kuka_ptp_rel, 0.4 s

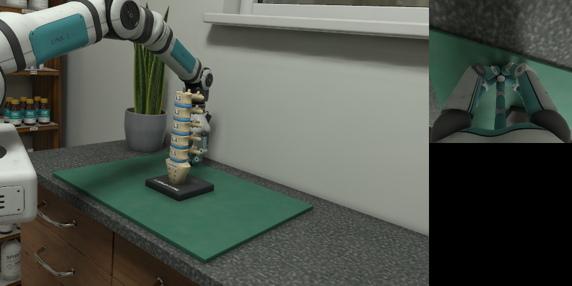R joints -31 62 55 0 64 140, 672 363 33, 0 0 -100, -33 -94 0, 16, tips 0 -15 146, 15 -5 146, 10 14 146, -10 14 147, -15 -5 147. Torso joints 728. Base. Camera 87 -687 391, 52 82 -24, 85 -51 10

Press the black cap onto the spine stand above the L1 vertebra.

PTP_REL {A1 0.04, A2 -2.75, A3 1.12, A4 -0.01, A5 1.21, A6 -0.03}
GRIP(1.6)
